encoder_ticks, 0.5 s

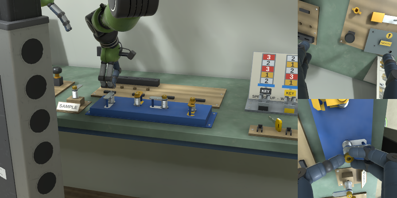R joints -60 -27 103 -27 -50 -131, 224 -37 72, -7 -3 -100, -91 -40 7, 7, tips 0 -12 129, 12 11 130, -12 12 131. L joints 14 -30 130 -31 -110 -77, 243 296 216, 8 -12 -99, -57 81 -15, 126, tips 0 75 145, 12 -74 147, -12 -74 147. Torso joints 833. Base. Camera -737 -1037 552, 70 62 -35, 65 -76 -1
1366,1741,3225,1739,1483,560,7,0,-12,129,12,11,130,-12,12,131,2205,1709,3528,1692,800,1169,126,0,75,145,12,-74,147,-12,-74,147,833,0,0,2048

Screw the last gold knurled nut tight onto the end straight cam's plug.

1368,1740,3222,1746,1490,552,0,0,-10,127,12,9,130,-12,9,129,2205,1709,3528,1692,800,1170,126,0,75,145,12,-74,147,-12,-74,147,833,0,0,2048
